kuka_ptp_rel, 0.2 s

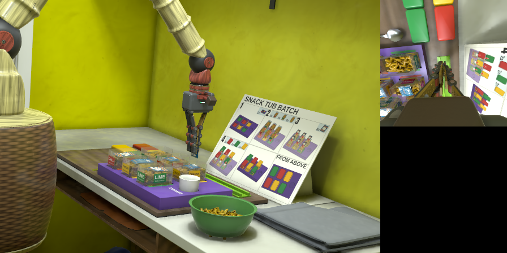R joints 0 33 30 75 1 41 -88, 688 6 882, 1 1 -100, 100 -4 1, 1. Torso joints 262. Base. Camera -464 -1613 1314, 56 81 -18, 83 -56 9

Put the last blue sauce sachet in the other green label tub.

PTP_REL {A1 -0.42, A2 -5.81, A3 0.17, A4 4.37, A5 0.01, A6 1.49, A7 -0.32}
GRIP(0.4)
